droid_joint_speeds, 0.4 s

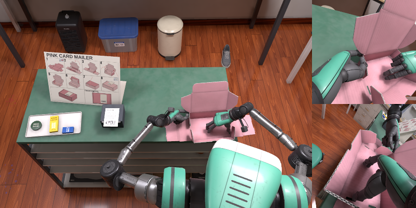R joints 67 33 -68 85 94 -67 -53, 493 -30 857, 1 1 -100, -8 100 1, 89, tips 15 -5 124, 24 99 126, 6 99 125, -10 40 66, -21 39 60. L joints 38 59 -45 102 95 -40 41, 507 135 892, -17 -82 -54, -97 4 25, 0, tips 33 -78 95, 29 -112 121, 5 -40 64, -10 -37 59, -22 -37 55. Torso joints 252. Base. Camera -267 216 2237, 55 6 -83, 8 -100 -2

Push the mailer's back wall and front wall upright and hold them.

[0.00, 0.00, 0.00, 0.00, 0.00, 0.00, 0.00, 0.01, 0.000, 0.000, 0.000, 0.000, 0.000, 0.000, 0.000, 0.000, 0.000, 0.000, 0.000, 0.000, 0.000, 0.000, 0.000, -0.08, 0.05, 0.01, -0.08, -0.28, 0.29, -0.48, 1.00, 0.000, 0.000, 0.000, 0.001, -0.001, 0.000, 0.000, 0.000, 0.000, 0.000, 0.000, 0.000, 0.000, 0.000, 0.000, 0.000, 0.000, 0.000, 0.000]
